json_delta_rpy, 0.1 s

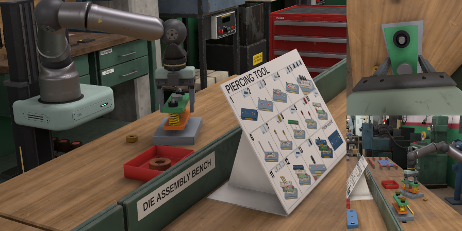R 605 -102 82, 0 0 -100, 92 39 0, 78. Base. Camera 1495 -1476 552, -53 80 -29, 84 54 -5

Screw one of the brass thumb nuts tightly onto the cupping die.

{"arm": {"position": {"x": -0.3, "y": -0.3, "z": 14.5}}}
